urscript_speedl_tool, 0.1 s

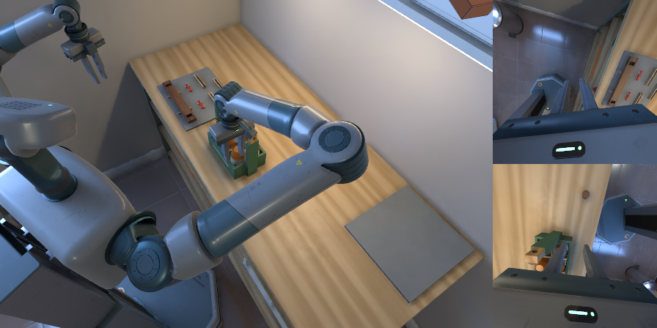R -38 832 594, 0 100 1, -85 1 -53, 42. L -546 776 910, 0 100 0, 59 0 81, 24. Base. Camera 1034, 0 83 56, 100 0 0

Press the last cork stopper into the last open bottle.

speedl(in_tool([0.206, 0.020, 0.120, 0.00, 0.00, 0.00]), a=5) # right
rq_move(171) # right
speedl(in_tool([0.000, 0.000, 0.000, 0.00, 0.00, 0.00]), a=5) # left
rq_move(208) # left
set_base([0.000, 0.000, 0.00])
